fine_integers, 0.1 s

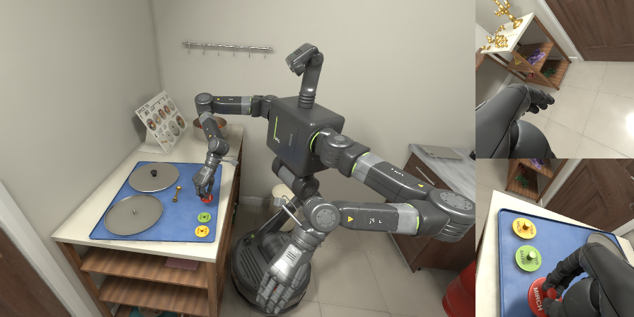R 417 -31 69, 0 0 -100, 87 49 0, 4, tips 14 31 124, 24 51 125, 5 50 123, -10 41 57, -22 41 51. L 378 453 167, 0 0 -100, -94 -34 0, 96, tips 15 12 123, 21 -106 124, 4 -106 125, -13 -107 122, -28 -104 102. Base. Camera 620 681 747, -37 -75 -55, -91 41 5
41682,-3055,6865,-15888,-27098,-14,410,1406,3143,12356,2397,5111,12535,546,4994,12340,-1018,4139,5680,-2154,4084,5144,37824,45294,16672,25661,-18059,40,9600,1508,1199,12309,2109,-10568,12423,399,-10622,12529,-1253,-10687,12156,-2815,-10439,10221,0,0,0

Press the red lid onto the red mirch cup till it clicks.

41737,-4767,12192,-16710,-26603,4,0,1663,4567,11929,2130,4217,12198,531,4617,12142,-1056,4167,5655,-2154,4184,5044,37797,45310,16685,25667,-18061,46,9600,1508,1197,12310,2109,-10568,12423,399,-10622,12529,-1253,-10687,12156,-2815,-10439,10221,0,1,-1
